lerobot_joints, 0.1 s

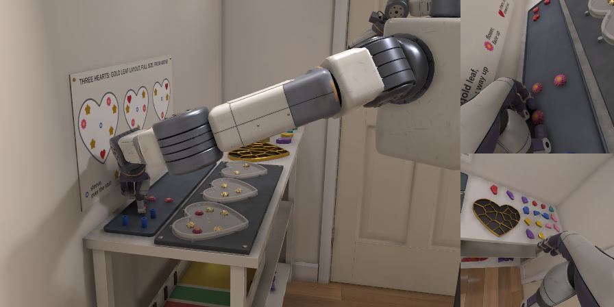R joints 9 118 -5 117 99 -48 30, 472 -409 295, 0 0 -100, 100 0 0, 96, tips 15 -12 123, 21 106 124, 4 106 125, -13 107 122, -28 104 102. L joints 58 56 -73 75 93 -42 -29, 624 341 -12, 0 0 -100, -79 61 0, 16, tips 18 -25 107, 17 -69 107, 6 -44 74, -10 -40 66, -21 -39 60. Torso joints 682. Base. Camera -324 968 456, 68 -68 -27, -70 -71 0
{"right_j1.pos": 8.6, "right_j2.pos": 118.0, "right_j3.pos": -5.3, "right_j4.pos": 117.4, "right_j5.pos": 99.0, "right_j6.pos": -47.6, "right_j7.pos": 30.0, "right_grip.pos": 100, "right_thumb_x.pos": 14.9, "right_thumb_y.pos": -12.0, "right_thumb_z.pos": 123.1, "right_index_x.pos": 21.1, "right_index_y.pos": 105.6, "right_index_z.pos": 124.2, "right_middle_x.pos": 3.9, "right_middle_y.pos": 106.3, "right_middle_z.pos": 125.3, "right_ring_x.pos": -12.5, "right_ring_y.pos": 106.7, "right_ring_z.pos": 121.6, "right_little_x.pos": -28.1, "right_little_y.pos": 104.4, "right_little_z.pos": 102.2, "left_j1.pos": 58.3, "left_j2.pos": 55.5, "left_j3.pos": -73.4, "left_j4.pos": 74.6, "left_j5.pos": 92.8, "left_j6.pos": -41.6, "left_j7.pos": -28.8, "left_grip.pos": 17, "left_thumb_x.pos": 17.6, "left_thumb_y.pos": -25.1, "left_thumb_z.pos": 106.5, "left_index_x.pos": 17.0, "left_index_y.pos": -68.7, "left_index_z.pos": 107.5, "left_middle_x.pos": 6.1, "left_middle_y.pos": -43.6, "left_middle_z.pos": 74.0, "left_ring_x.pos": -9.9, "left_ring_y.pos": -40.4, "left_ring_z.pos": 66.0, "left_little_x.pos": -21.5, "left_little_y.pos": -39.4, "left_little_z.pos": 59.8, "t1.pos": 682.4, "forward.pos": 0.0, "left.pos": 0.0, "turn_left.pos": 0.0}

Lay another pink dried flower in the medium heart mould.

{"right_j1.pos": 8.6, "right_j2.pos": 118.0, "right_j3.pos": -5.2, "right_j4.pos": 117.4, "right_j5.pos": 99.0, "right_j6.pos": -47.6, "right_j7.pos": 30.0, "right_grip.pos": 100, "right_thumb_x.pos": 14.9, "right_thumb_y.pos": -12.0, "right_thumb_z.pos": 123.1, "right_index_x.pos": 21.1, "right_index_y.pos": 105.6, "right_index_z.pos": 124.3, "right_middle_x.pos": 3.9, "right_middle_y.pos": 106.3, "right_middle_z.pos": 125.3, "right_ring_x.pos": -12.6, "right_ring_y.pos": 106.7, "right_ring_z.pos": 121.6, "right_little_x.pos": -28.1, "right_little_y.pos": 104.3, "right_little_z.pos": 102.2, "left_j1.pos": 58.2, "left_j2.pos": 55.4, "left_j3.pos": -73.4, "left_j4.pos": 74.5, "left_j5.pos": 92.8, "left_j6.pos": -41.5, "left_j7.pos": -28.9, "left_grip.pos": 12, "left_thumb_x.pos": 17.6, "left_thumb_y.pos": -30.1, "left_thumb_z.pos": 106.5, "left_index_x.pos": 18.1, "left_index_y.pos": -63.7, "left_index_z.pos": 107.5, "left_middle_x.pos": 6.1, "left_middle_y.pos": -43.7, "left_middle_z.pos": 73.7, "left_ring_x.pos": -10.0, "left_ring_y.pos": -40.4, "left_ring_z.pos": 66.0, "left_little_x.pos": -21.0, "left_little_y.pos": -39.5, "left_little_z.pos": 59.5, "t1.pos": 682.3, "forward.pos": -0.1, "left.pos": -0.1, "turn_left.pos": 0.0}
